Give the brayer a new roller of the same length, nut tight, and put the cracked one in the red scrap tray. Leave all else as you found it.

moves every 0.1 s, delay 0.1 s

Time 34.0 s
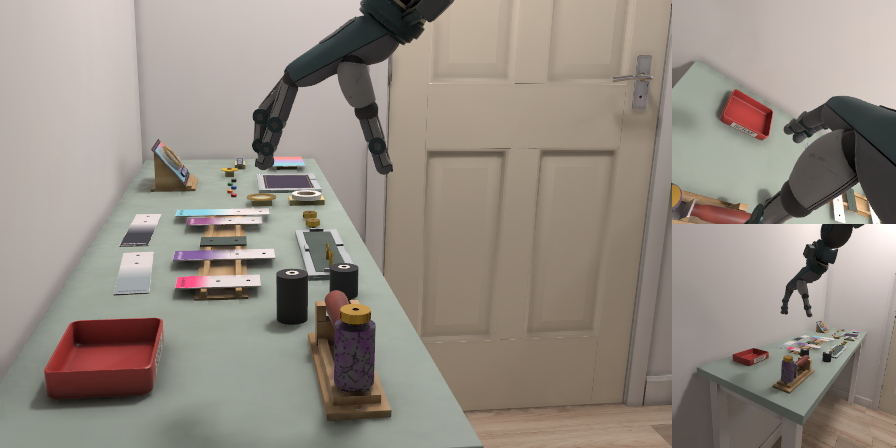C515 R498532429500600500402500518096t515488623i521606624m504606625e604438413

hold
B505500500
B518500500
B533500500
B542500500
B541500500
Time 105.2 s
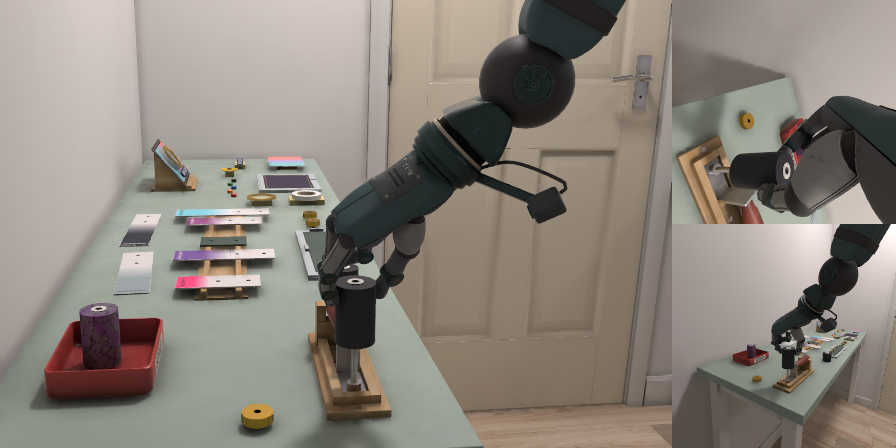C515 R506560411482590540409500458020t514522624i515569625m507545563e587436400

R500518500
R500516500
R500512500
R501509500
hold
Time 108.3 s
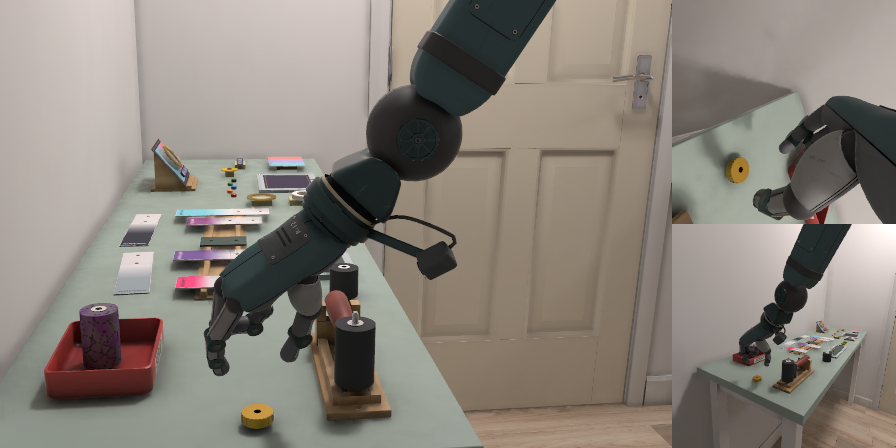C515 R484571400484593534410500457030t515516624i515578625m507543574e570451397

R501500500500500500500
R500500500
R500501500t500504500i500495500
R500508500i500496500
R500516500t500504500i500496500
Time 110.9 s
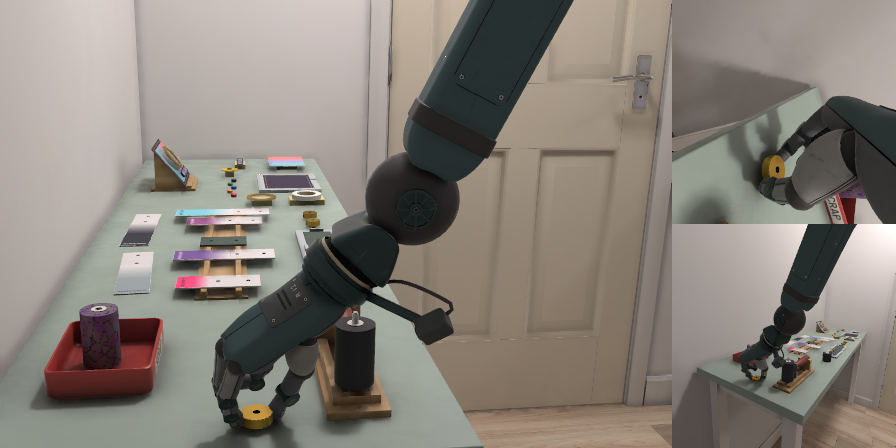C515 R484584400484593534410500457010t515528624i516564626m507543571e564459397

R500483500t501510497i501489497m500500497
R500480500t500507499i501492498m500500497
R500482500m500500497
R500487500
R500493501t501508498i501493498m500501498
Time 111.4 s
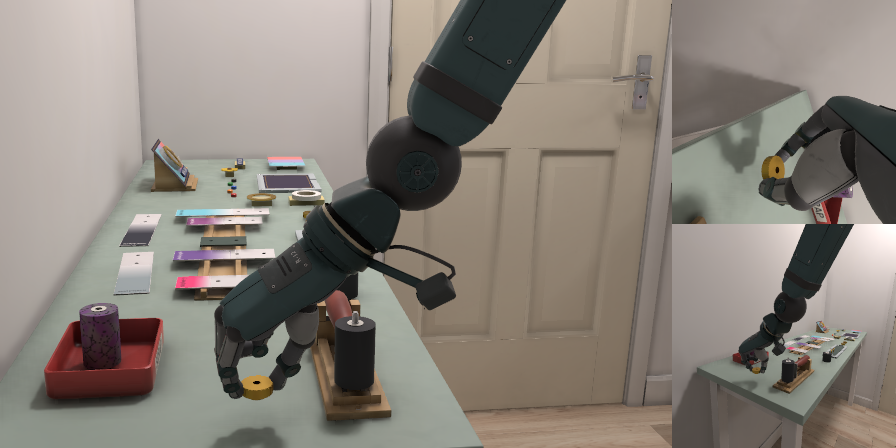C515 R484576400484593534410500457011t515527625i515564626m507544567e568453397

hold
hold
hold
R501491500
R504481502
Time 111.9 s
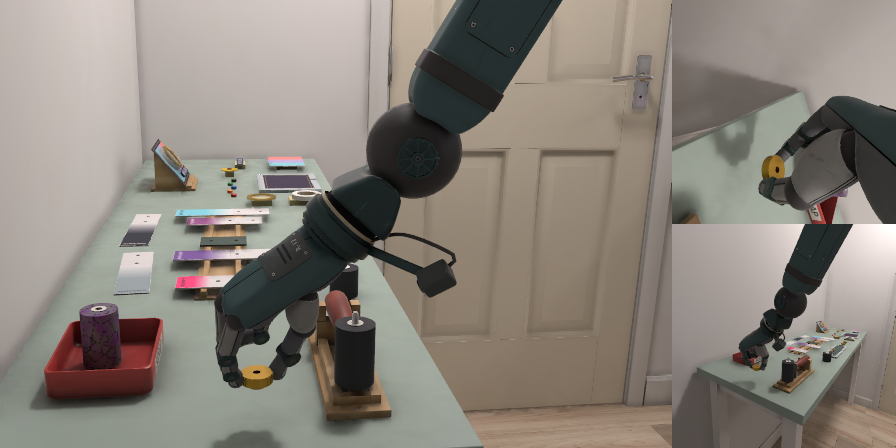C515 R484574400484593534410500457012t515528625i515564626m507545565e569452397

R512474507500502500500
R521472512500503500500
R529475517500503500500
R534482520500504500500t500509498i501491498
R532489519500504500500t500511497i502489497m500500499
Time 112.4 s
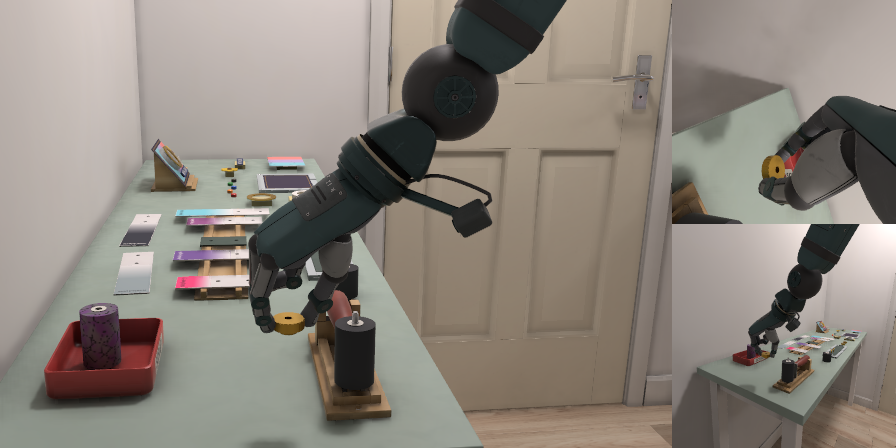C515 R493561404485593534408500460012t515528625i515564626m507545565e580441398

R525495515500504499500t500512497i502488497
R517500511500503499500t501510497i502490497m500500498
R511504508t500507498i501492498m500500499
R505503505m499500500
Rm500500501
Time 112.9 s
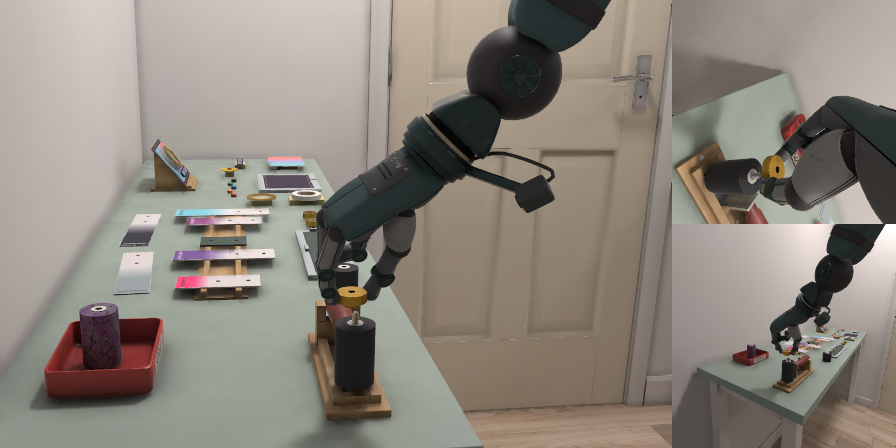C515 R506559411487593535406500465011t515528624i515564626m507545563e587436401

Rm500500502
R500500500
hold
R500501500
R500503500
R500504500
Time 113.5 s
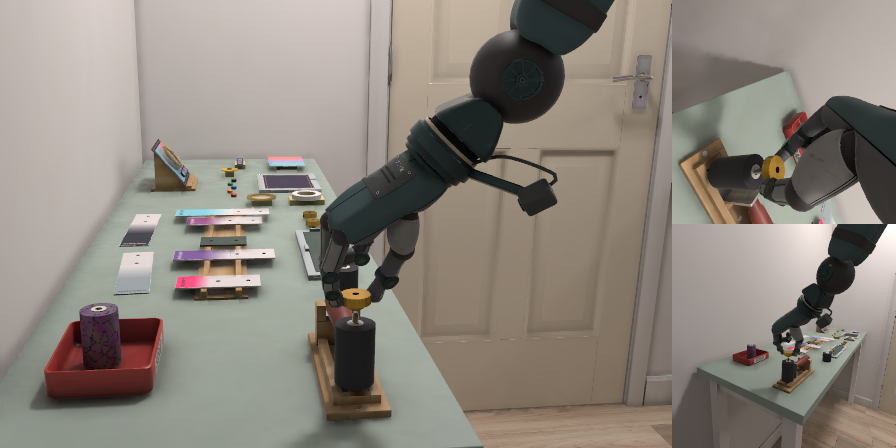C515 R506560411487593535406500465012t515528624i515564626m507545565e587436401

R500505500
R500505500
R500505500
hold
hold
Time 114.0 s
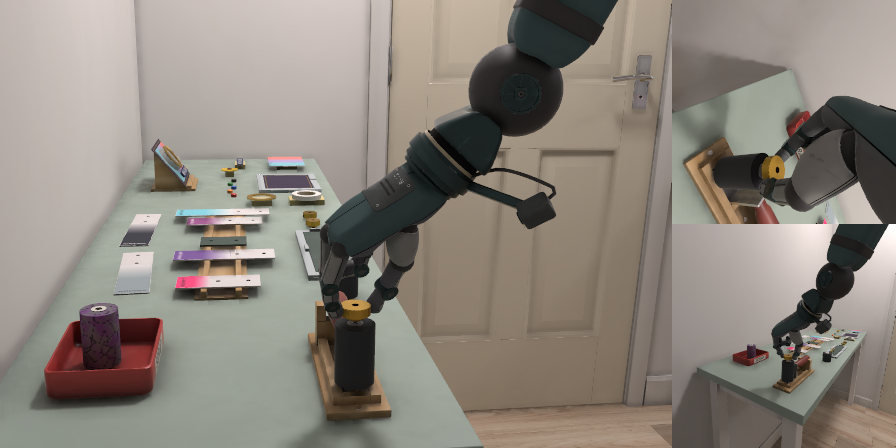C515 R506563411487593535406500465012t515527624i515564626m507545565e585437401

hold
Rt501506499i501494499
Rt500502500i500498500
R500500501t500499500i500501500
Rt500497500i500503500
Rt500495500i500505500
Rt500493500i500508499m500499503
Rt500497500i500505499m500499504
Rm500500506
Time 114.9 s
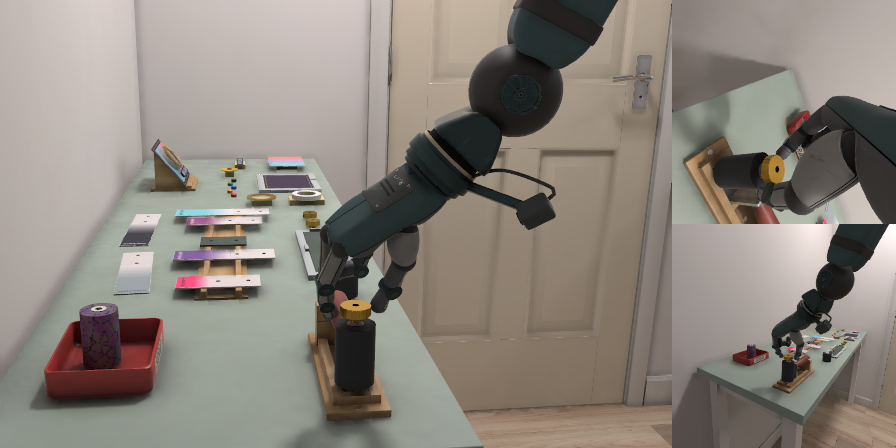C515 R506562411487593535406500465021t515521625i515571626m507544567e585438401

Rt500501500m499500506
Rt500501500i500499500
hold
Rm500500502
hold
R500498500t500494500i500506500
R500488500t500482500i500518500
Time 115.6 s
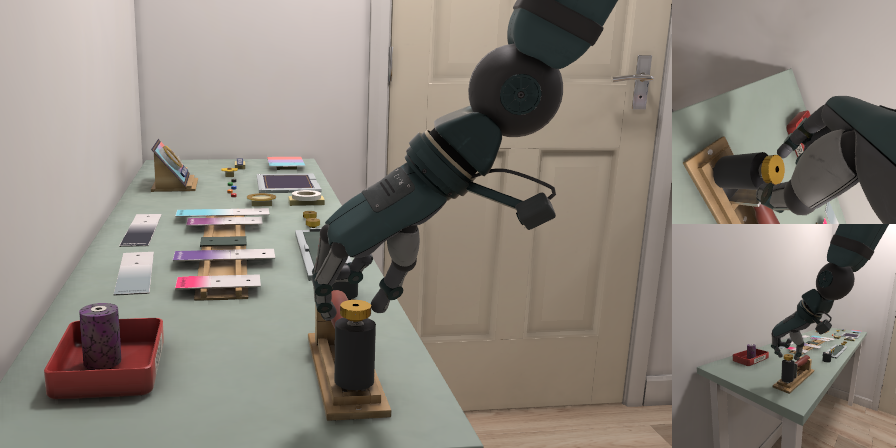C515 R506562411487593535406500465020t515522624i515571625m506543574e585438401

R500476500500500499500t500471500i500529500
R503470503502497490500
R506469506505492480500
R507476510506487470500
R508484512505484464500
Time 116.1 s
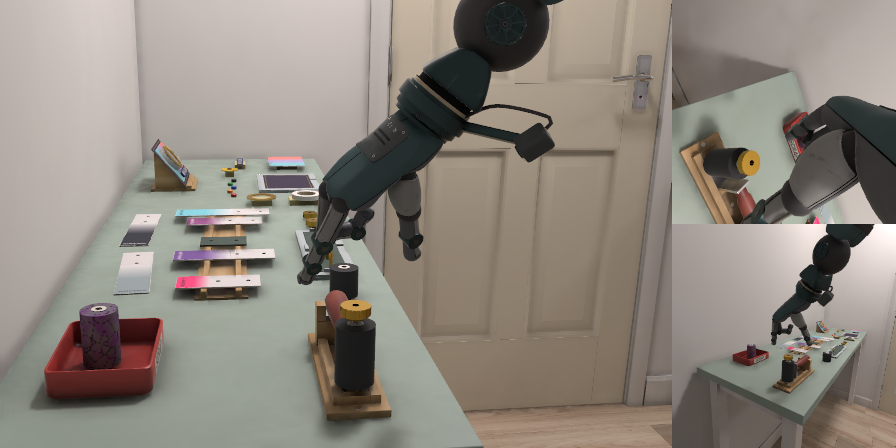C515 R508550413499592538409515460064t515493625i515601625m506544575e593432400

R506490512502484464500
R504496511500485469500
R502506508499490479500
R501513504499495489500
R501510501
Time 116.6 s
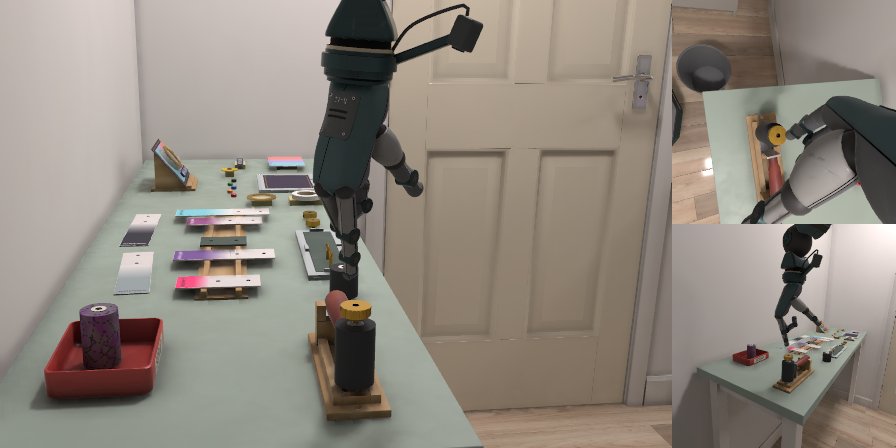C515 R512546418537581545444558441065t515492624i515601625m506544575e581441403

hold
hold
hold
hold
Rt500499500i501501500m500500504
Rt500498500i503502500m499504522
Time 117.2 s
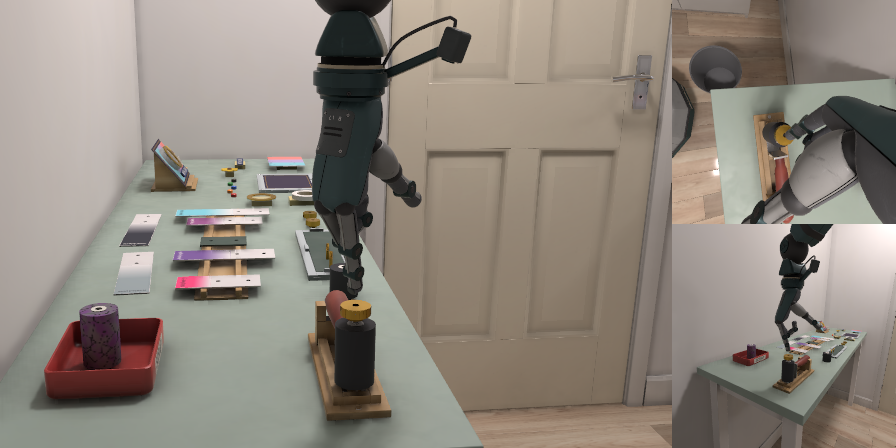C515 R513549419539580545447560440065t515492624i515601625m506544575e579443404

Rt500497499i505504499m498527543
Rt500496499i505504499m498552545
Rm499553528
hold
Rm500520500
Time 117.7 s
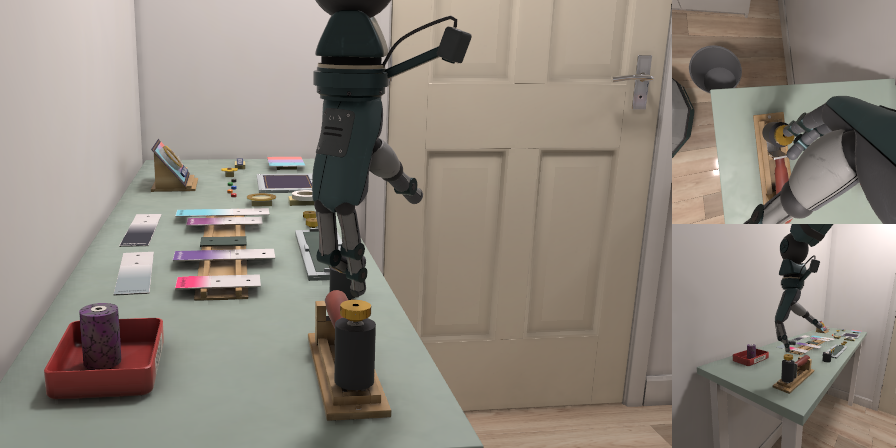C515 R513549419539580545447560440092t515488623i521604625m504587625e579443404

Rm500510500
hold
hold
R500504500t500504502i500497501m500496500
R500507500t500508502m500498500
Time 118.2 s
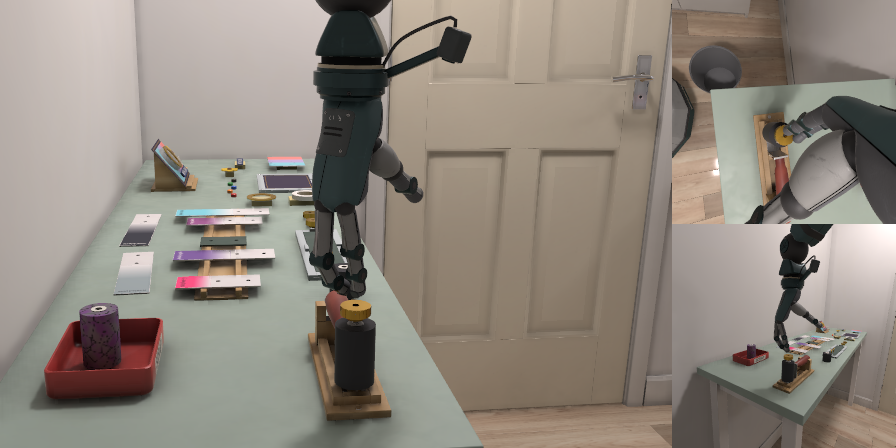C515 R513549419539580545447560440096t515488623i521604625m504606626e579443404

R500507500t500504502m500496500
R500506500t500505502i500497501m500499500
R500507500t500499500i500501500m500498500
R500507500500504500500t500503501i500499500
R504507496500524499500t500498499i500503499
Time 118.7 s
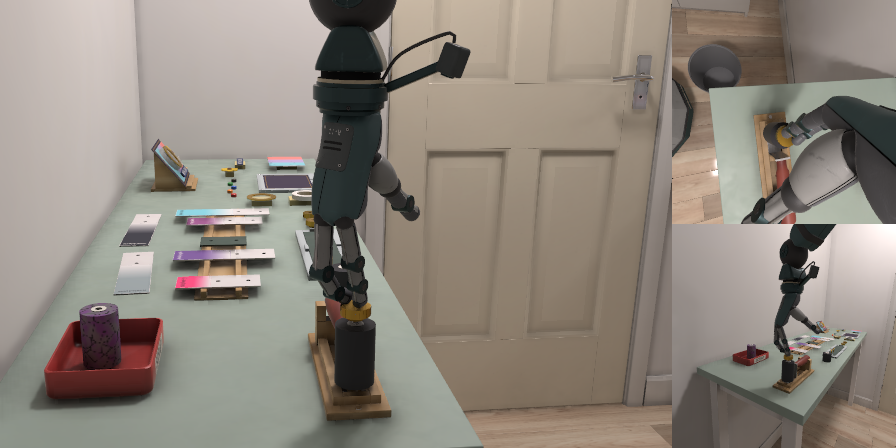C515 R512552418539580546447560440091t515494625i521600626m504601625e577444404

R507506492500545499500i500505498
R508505490500555499500t500497499i500506498m500503500
R506505488499557499500i500508497m500504500
R503505487499557498500
R500505486499557498500i500509496m500505500
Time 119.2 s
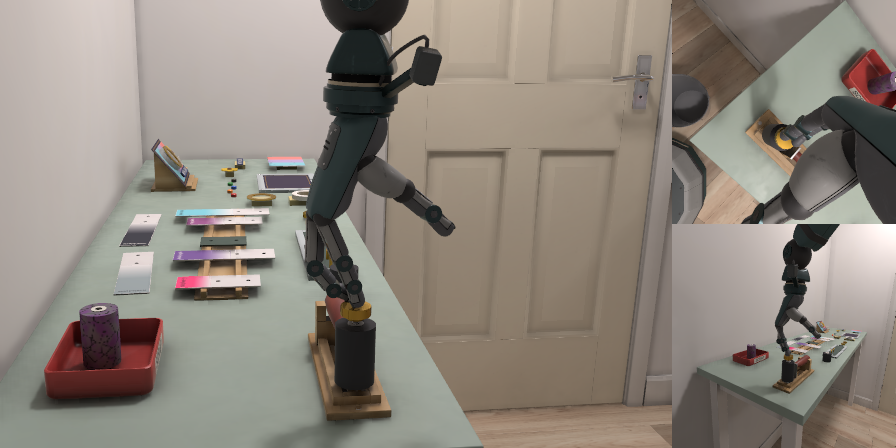C515 R515552412558581505419559493090t515492624i521596627m504599625e579442404

R497505487499557498500i500510496
R495505487499557498500i500511496m501506501
R492505489499557498500i501512495
R489505491499557498500i501512495m501506501
R488506494499557498500i501512494
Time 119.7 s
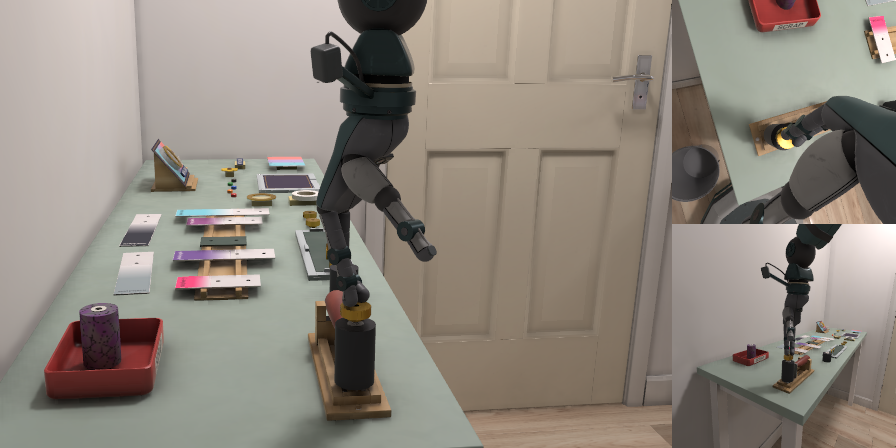C515 R511552404532581450455559567092t515492624i520598626m503600625e581441403

R487506496499557498500i502513494m501507500
R486507499499557498500i502513493m502507500
R486507502500557499500i501512495
R487507505500557500500i502514495
R488507508500557500500i501508498
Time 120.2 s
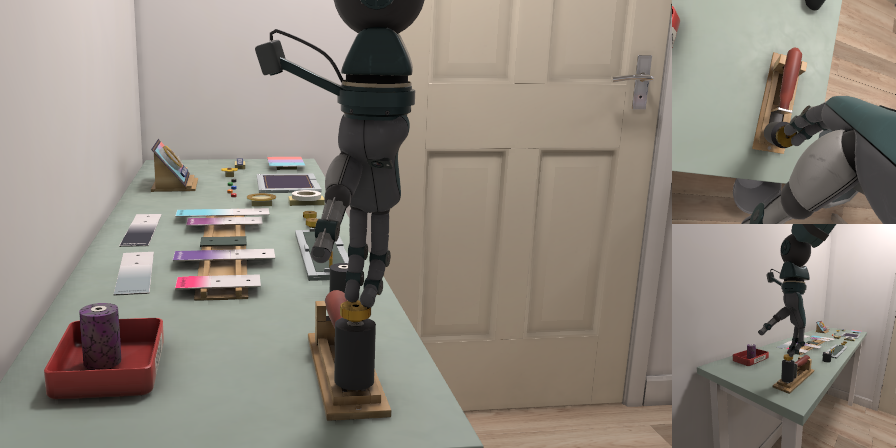C515 R502552404472580447537560571096t515492624i521604622m504601625e580441401

R491507510500557500500i501507499
R493508511500553500500i501505499
R496508507500533501500i500505499
R498507503500512501500i500506499m500506499
Ri500505499
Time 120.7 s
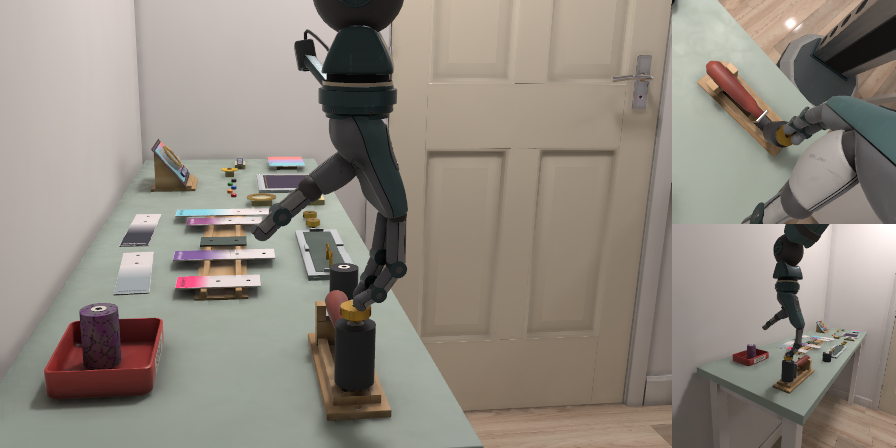C515 R497552410441580490579559513096t515492624i522605623m505602626e578443401

Ri500503499
Ri500503499m499505499
R499503500
R500498499500496502500i499502500m499505499
R502497494500475502500
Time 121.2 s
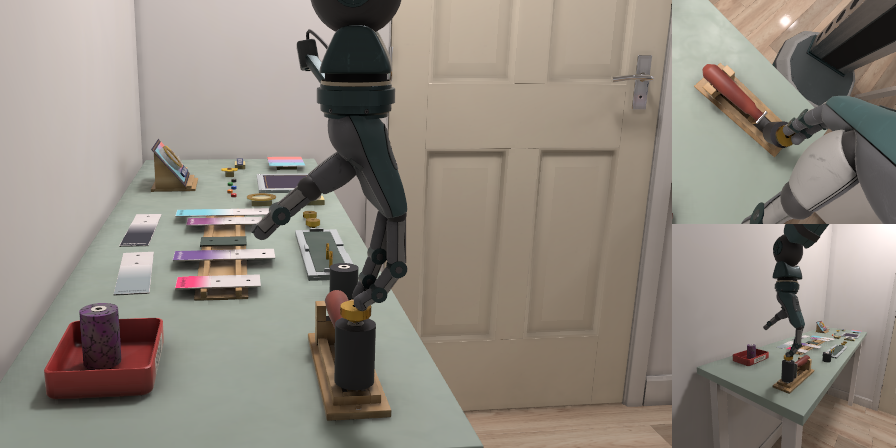C515 R497552410442581491580559511096t515492624i522605624m505603625e578443401

R505497489500453502500i500498501m499502500
R507498488500443501500i500496501m500497500
R509500490500442500500i500496501m500495500
R512500493500441500500
R514500495500441500500
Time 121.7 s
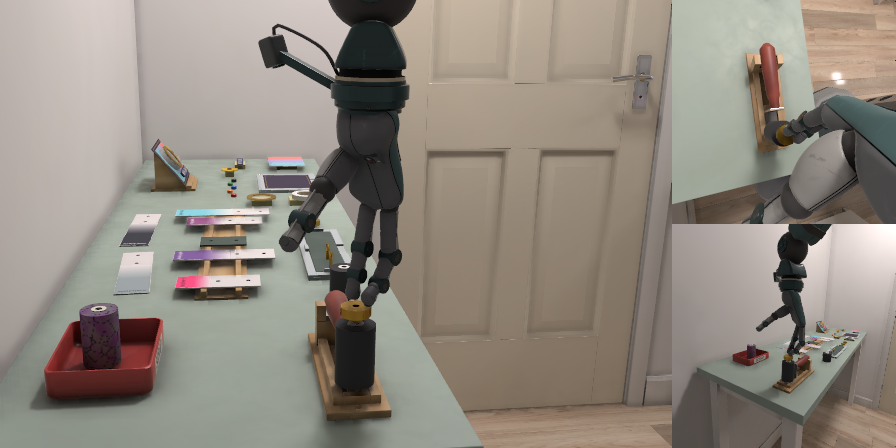C515 R500551404465580451547560565096t515492624i521602625m504604625e581441401

R514500499500441500500
R514500502500441500500
R513500504500441500500
R512500507500441500500
R510500510500441500500
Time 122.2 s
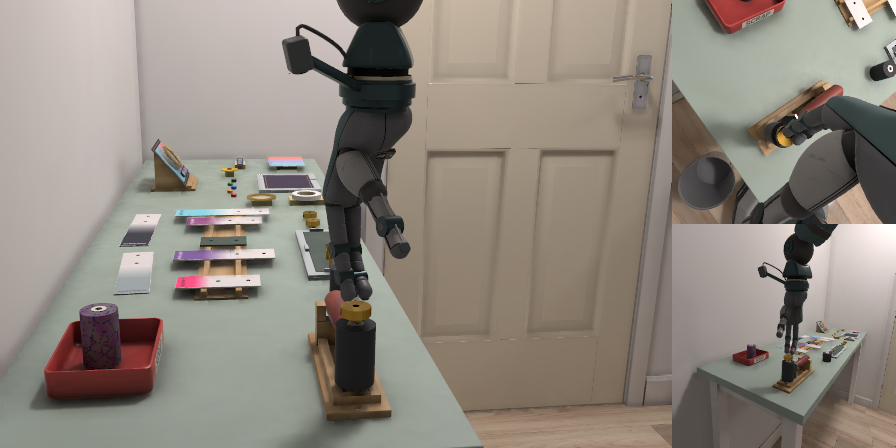C515 R510551403529580447462560570095t515492624i521602625m504602625e582440403

R508500512500441500500
R505500513500441500500
R502500514500441500500
R499501514500441500500
R496501514500441500500
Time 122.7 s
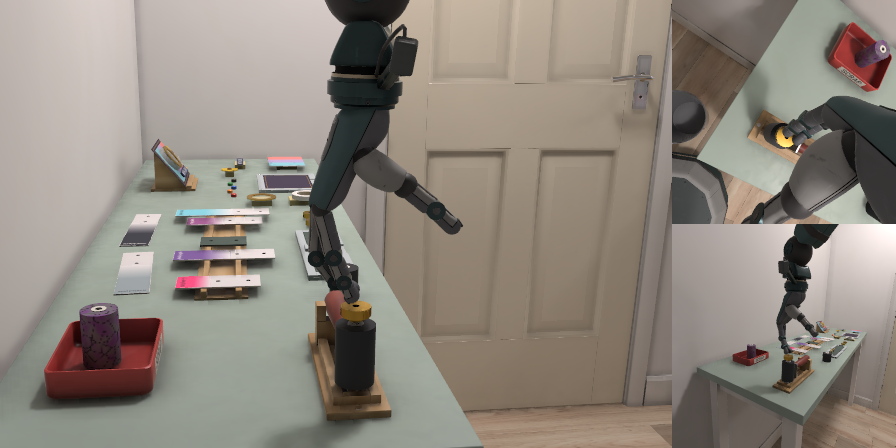C515 R515551412560580503420560496095t515492624i521602625m504602625e580442404

R493500512500441500500
R490500510500441500500
R488500508500441500500
R487500505500442500500
R486500502500441500500
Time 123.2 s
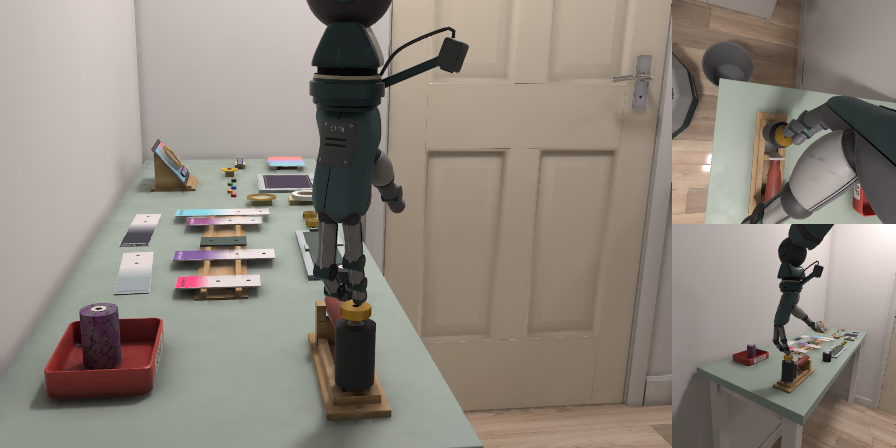C515 R510551420524580555468560427095t515492624i521602625m504602625e577444404

R486500499500441500500
R486500496500441500500
R487500493500441500500
R490500490500441500500
R493502489500445500500
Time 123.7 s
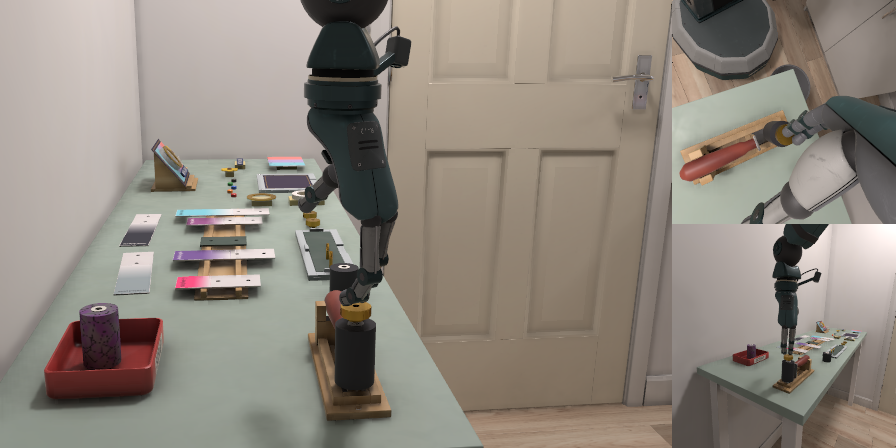C515 R500551419461580546552560439095t515492624i521602625m504602625e577444402

R496506493500466500500
R499509498500492500500
R502507505500523500500
R505507510500547500500m500500501
R508506511500558501500i500504499
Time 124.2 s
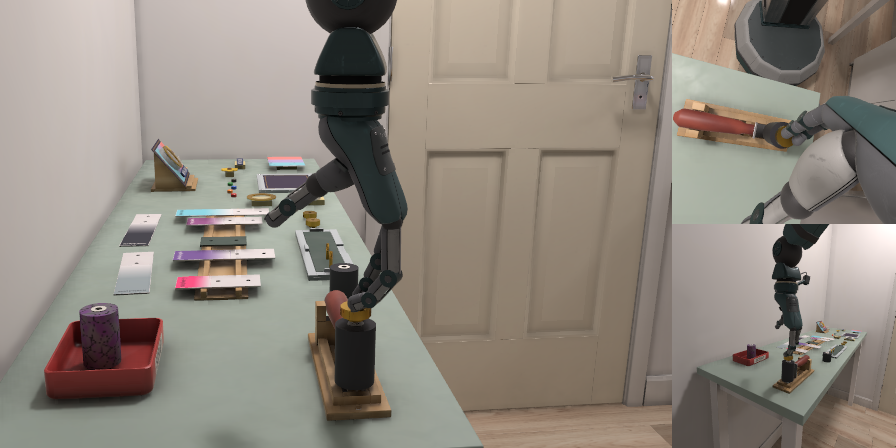C515 R498552416447580528571560463093t515492624i521598626m504601625e577444401

R510505510500560502500i500505499
R512505508500560501500i500507499m501502501
R513506505500560501500i500507498m501503500
R514506501500560501500i500508498m501503501
R514506498500561500500i500509497
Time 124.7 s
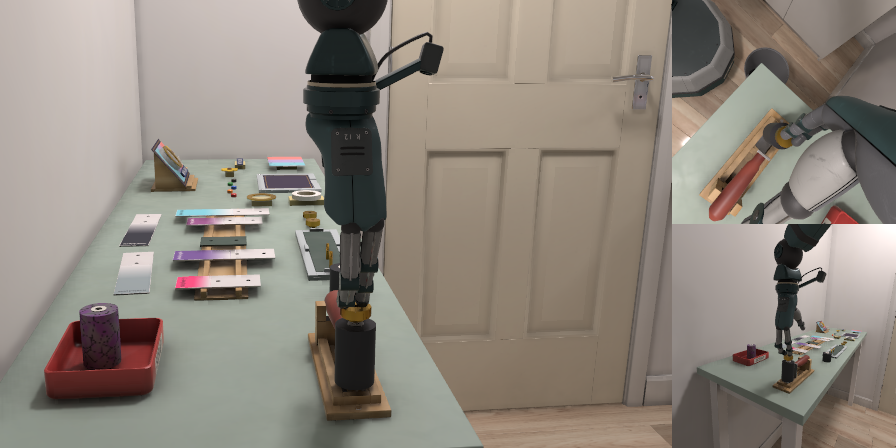C515 R506552421501580560500560420092t515492624i521598627m504600625e576445403

R513506495500561500500i500511496
R512506492500560500500m501504500
R510506490500560499500m500505500
R507506488499560499500
R504506486499560499500m500506499
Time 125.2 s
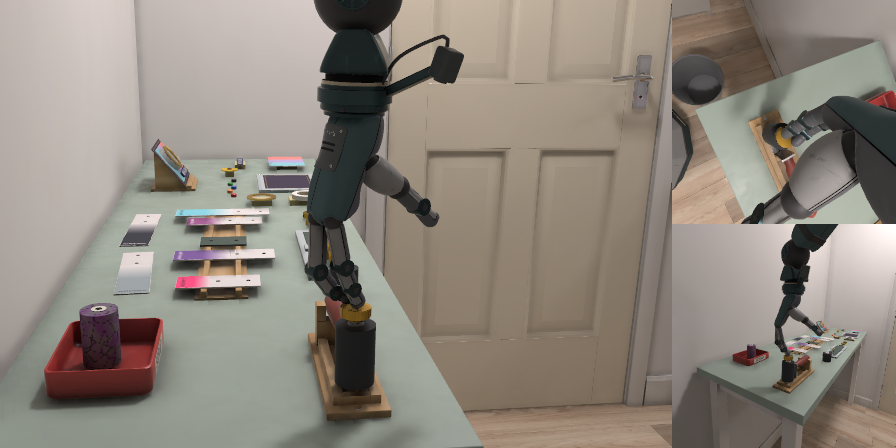C515 R514552416553581526427559466092t515492624i521599626m504600626e578443404

R501506485499560498500i500510497
R497506485499561498500i500511497
R494506486499560498500m501506500
R492506488499560498500i500512496m501506500
R489506491499560498500
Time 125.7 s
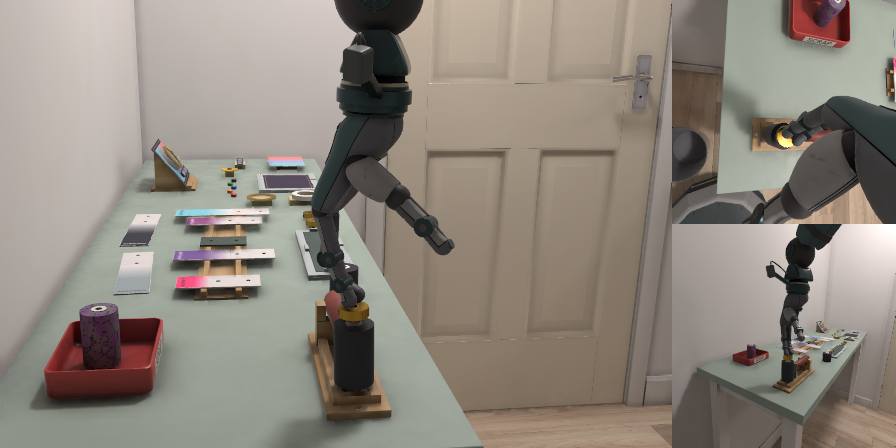C515 R513552406546581463436559550094t515492624i521600626m504601625e581441403

R487506494499561498500m501506500
R486507496499561498500i501511495
R486507500499560498500m502506500
R486507503499560498500i501511495m502506500
R486507506500560499500i501512495
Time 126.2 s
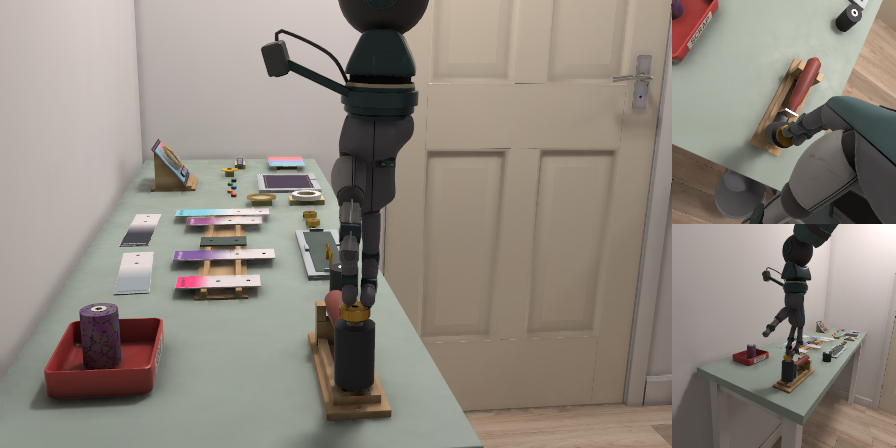C515 R504552403486580441517560578095t515492624i521602625m504602625e581441402

R487507508500560500500i501512495
R490507511500560500500
R493507512500556500500
R496507508500535500500
R499507504500513501500
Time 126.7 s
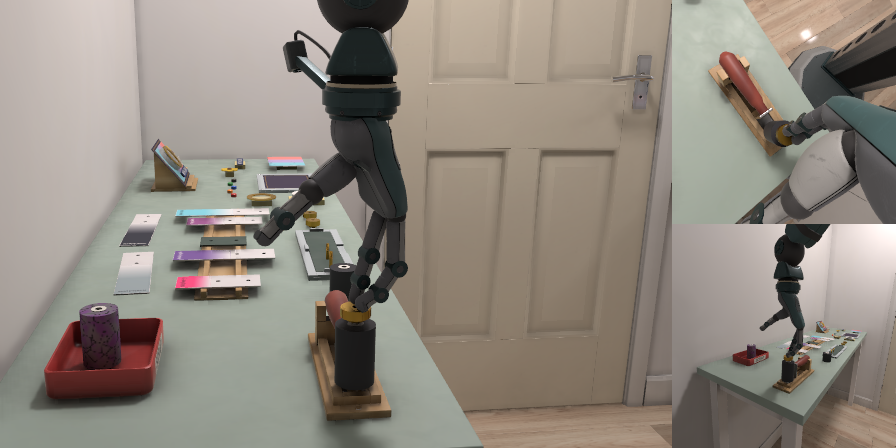C515 R497552409442580484578560521096t515492624i521603625m505603625e578443401

hold
R500507501500501501500i501510496m501504500
hold
Ri500509496
R500503501i500507497m500503500
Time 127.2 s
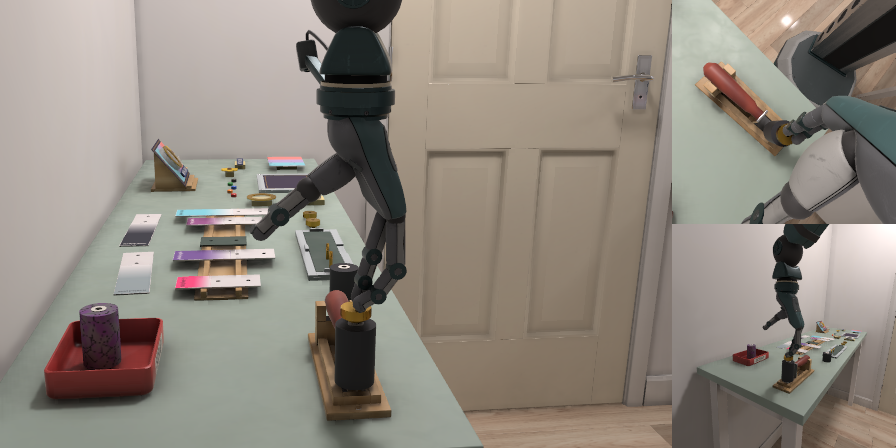C515 R497552410441581491580559512096t515492624i521604625m505603625e578443401

R500498500500497502500i500506497
R502497495500476502500
R505497490500453501500i500499500m500501500
R508498489500443501500i500496501m500497500
R510500490500441500500i500496501
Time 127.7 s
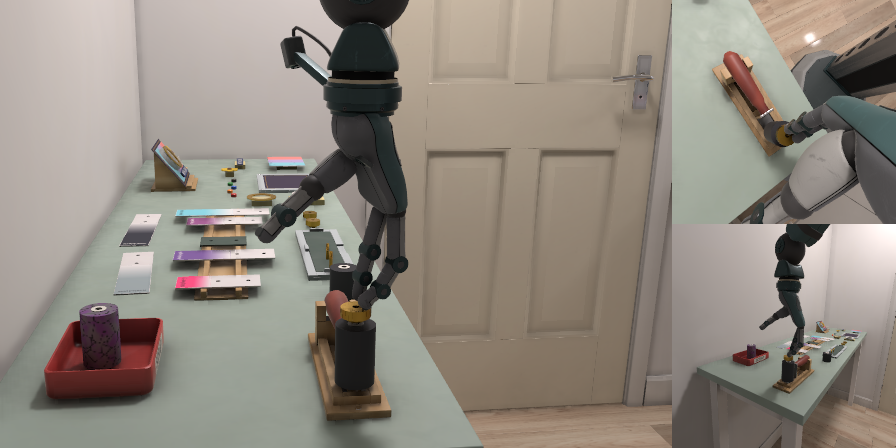C515 R498551407448580471570560539096t515492624i521606624m504606625e580442401

R512500492500441500500m500497500
R513500495500441500500
R514500499500442500500
R514501501500441500500
R513501504500441500500
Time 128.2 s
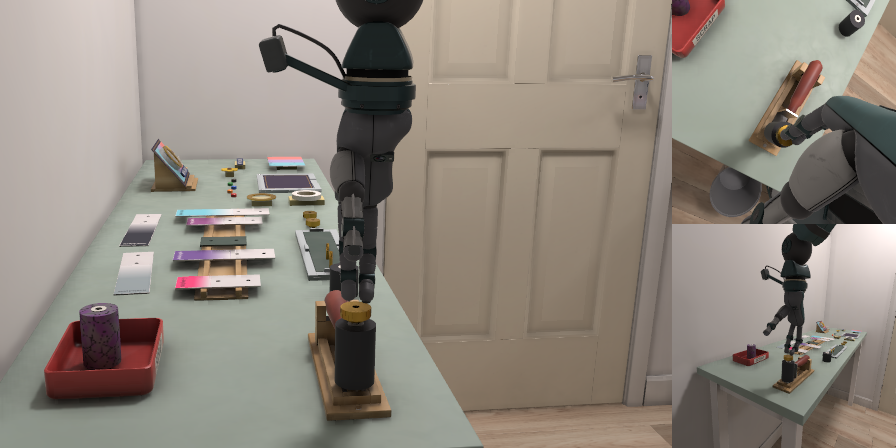C515 R507551402503580440496560580093t515492624i521597627m504602625e582440402

R512500507500441500500
R510500510500441500500
R508500512500441500500
R505500514500441500500
R502500514500441500500
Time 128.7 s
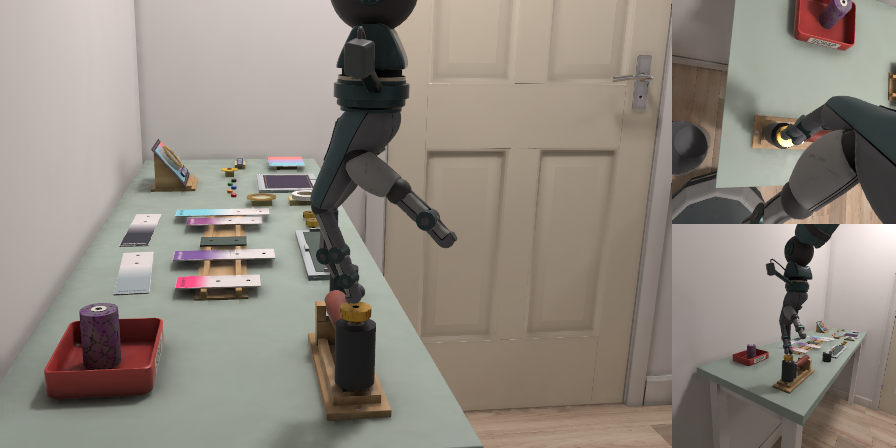C515 R515551408555580476426560531093t515492624i521597627m504602625e581441404

R499500514500441500500
R496500513500441500500
R493500512500441500500
R491500511500441500500
R488500508500441500500
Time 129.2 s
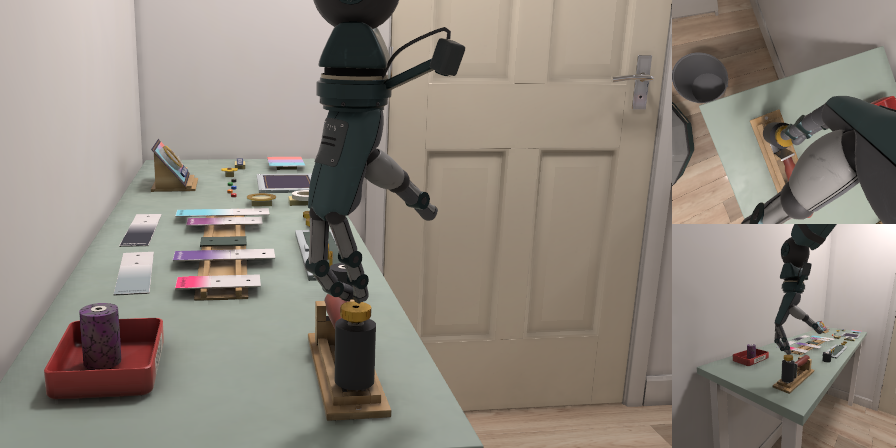C515 R513551418545580539439560448093t515492624i521597627m504602625e578443404

R486500505500441500500
R486500502500441500500
R486500499500441500500
R487500495500441500500
R487500493500441500500
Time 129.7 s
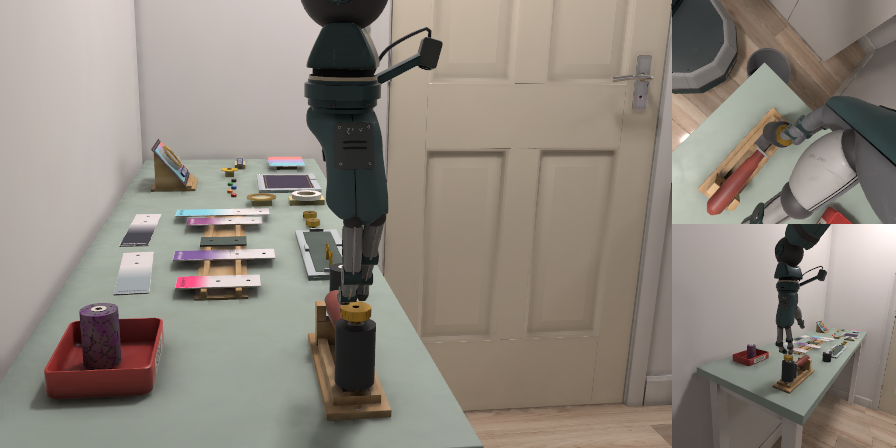C515 R504551421484580558520560423093t515492624i521597627m504602625e577444403

R489501490500441500500
R492502489500445500500
R496506493500466500500
R500509499500492500500
R503507505500523500500
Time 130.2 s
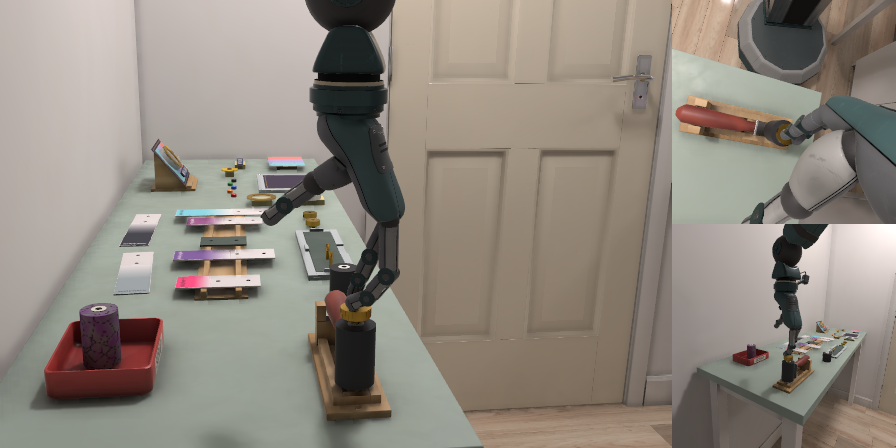C515 R497552415443580521575560473092t515492624i521597627m504601625e577444401

R505506510500548500500i500507498
R507505511500558501500m500504500
R510505510500560501500i500509497
R512505507500560501500i500510496m500505500
R514505504500560501500i500511496
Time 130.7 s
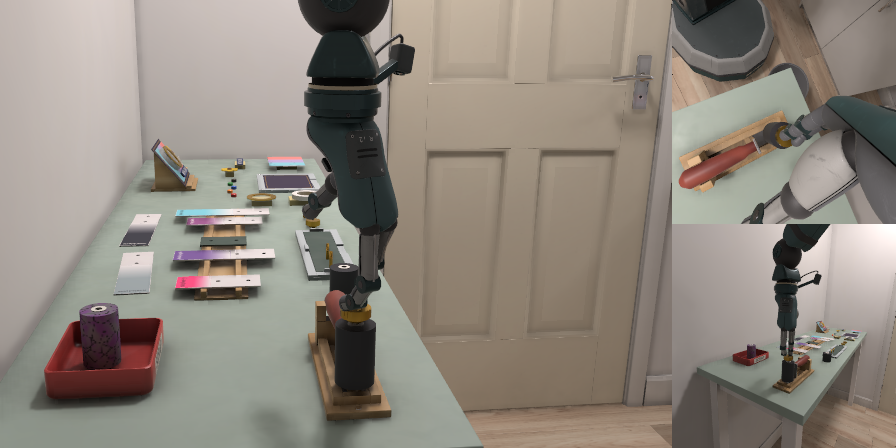C515 R502553420475580555534560428091t515492624i521596627m504600625e576445402

R514505500500560500500i500510496m500505501
R514505497500560500500i500511496m499506501
R513505494500561500500i500512495
R512506492500561500500i500513494m499507500
R509506489500560499500i500514494m500508500
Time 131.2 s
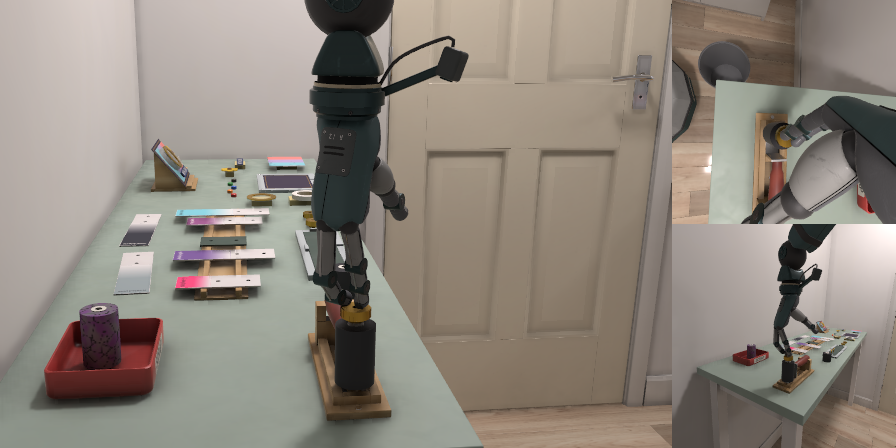C515 R512553419537580547450560438091t515492624i521597627m504599626e577444404

R507506487500560499500i500515493
R503506486500561499500m500509499
R501506485499561499500i500513496
R497506486499560498500i501514496m500510499
R494506487499560498500
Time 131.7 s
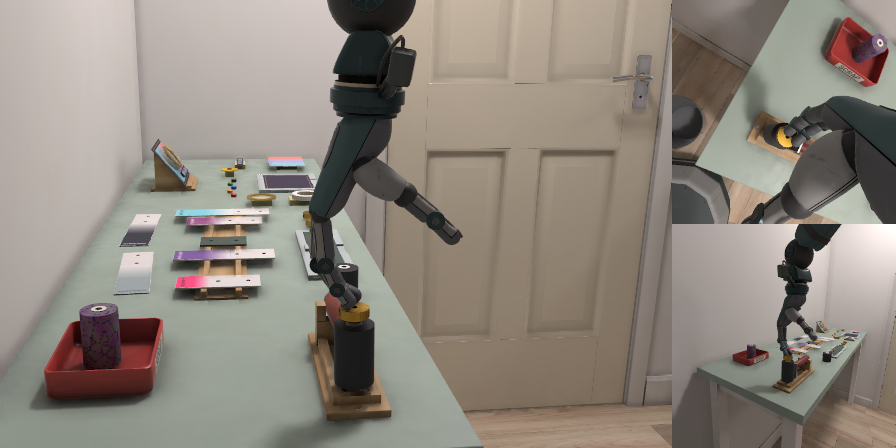C515 R515552409557581487421559518094t515492624i521603623m504600626e580442404

R491507489499560498500i500510497
R490507491499560498500i500507498
R487508494499560497500i500506498
R486508497499561497500i500504499
R486508500499560498500i500504499m502508499
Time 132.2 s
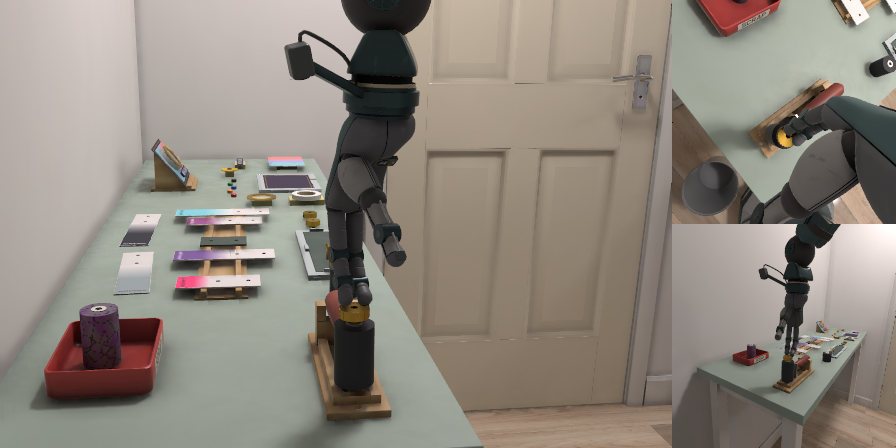C515 R508552403512580442481560578096t515492624i521604624m503602626e581441402

R486508502499560499500i500504499
R487508505499560499500i500504499
R488508508500560499500
R490508510500561499500i499503499m502508499
R493508511500557500500
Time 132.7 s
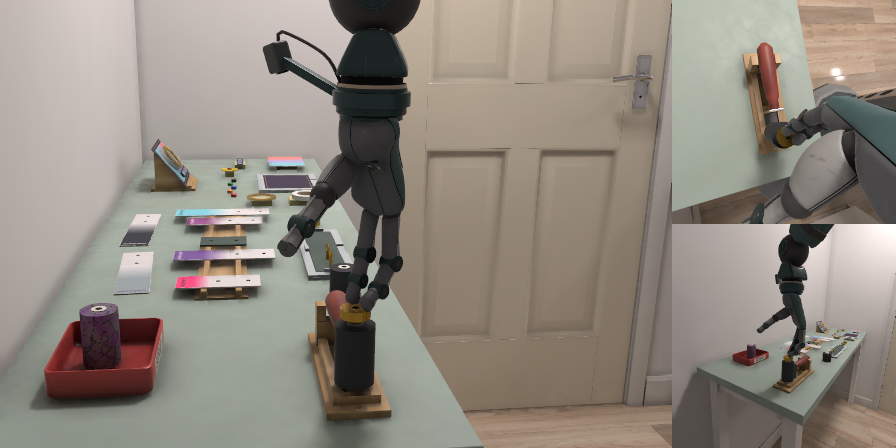C515 R499552406453580462562560551095t515492624i522602625m503602625e580442401

R496508507500536501500m502507499
R498507502500513501500i498504499
R498507500i497503499
hold
hold
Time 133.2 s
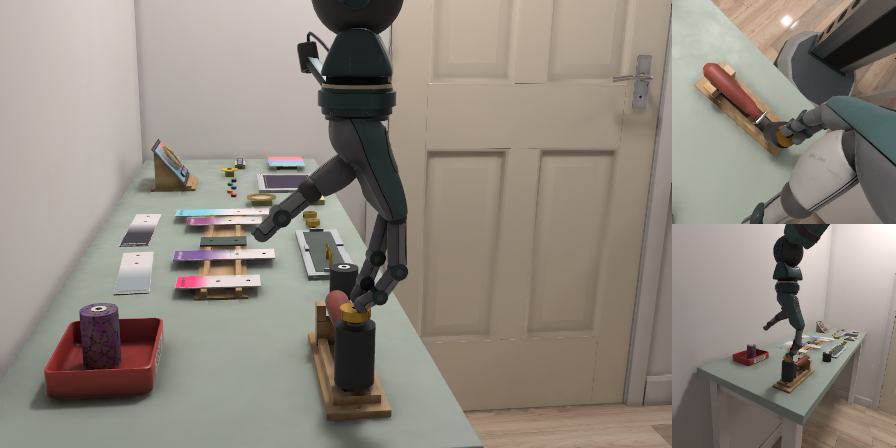C515 R497552410442581491580559512096t515492624i523602625m504603625e578443401

R499502500i496503499m502506500
R500498499500497502500i496502499
R502497495500476502500i498500500m501505500
R505498490500454501500i501498501m501503499
R507499489500444501500i502498501m500501499
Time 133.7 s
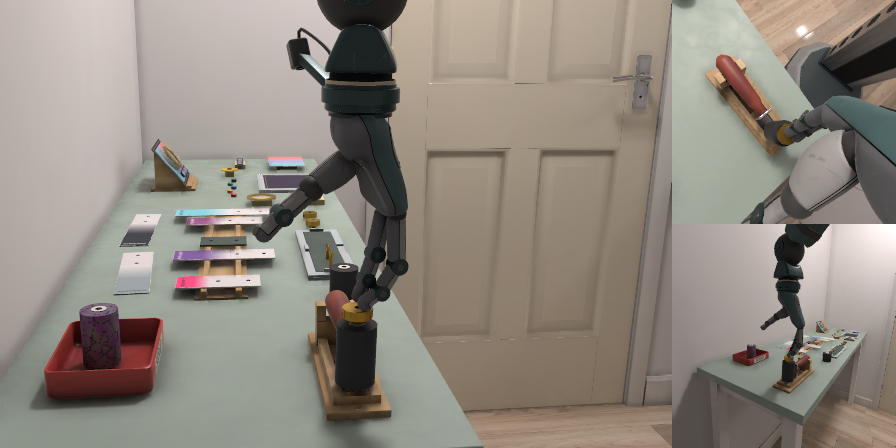C515 R498551408445580476574560531096t515492624i519604624m505607625e579442401

R510500490500441500500i502498501m499496500
R512500493500441500500m499495501
R513500495500441500500m499495501
R514500498500441500500i500499500
R514500501500441500500
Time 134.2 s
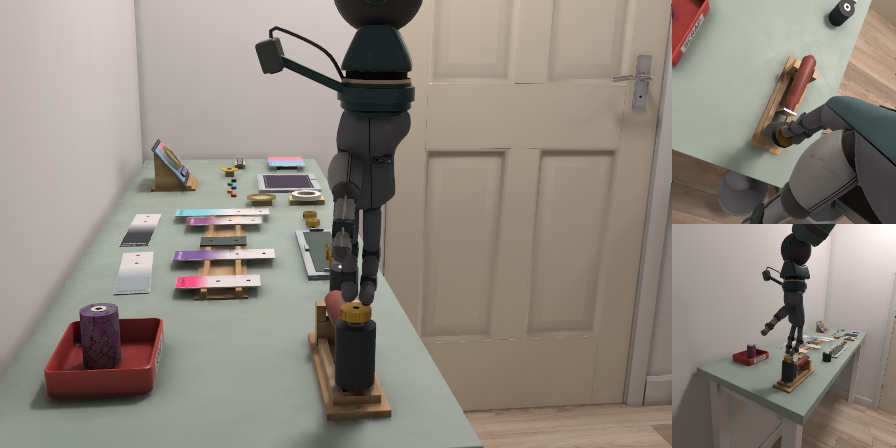C515 R505551402496580440505560580095t515492624i521602625m505603625e581440402

R514500505500441500500
R512500507500441500500
R510500510500441500500
R508500512500441500500
R505500514500441500500
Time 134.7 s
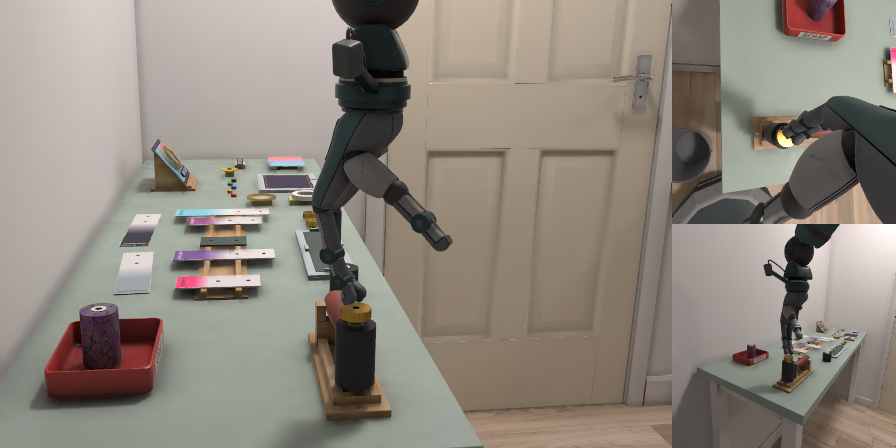C515 R514551407552580470430560539095t515492624i521602625m504602625e581441403

R502500514500441500500
R499501514500441500500
R496500513500441500500
R492500512500441500500
R490500510500441500500
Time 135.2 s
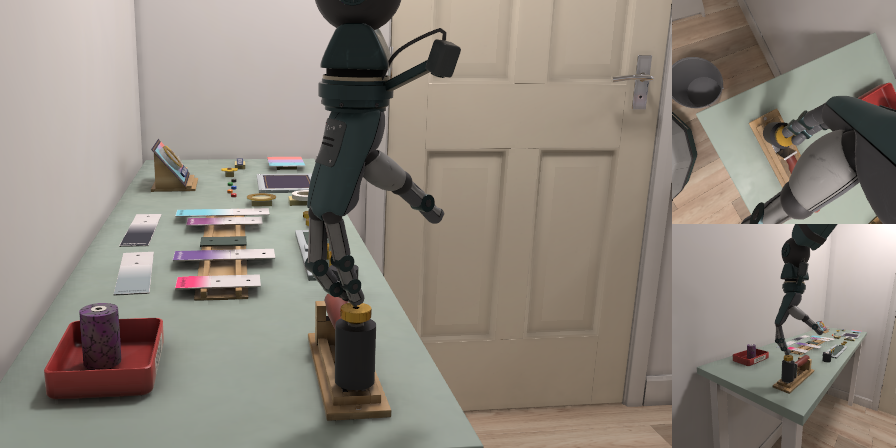C515 R514551417549580534434560454095t515492624i521602625m504602625e579443404

R488500507500442500500
R487500505500441500500
R486500502500441500500
R486500499500441500500
R487500496500441500500
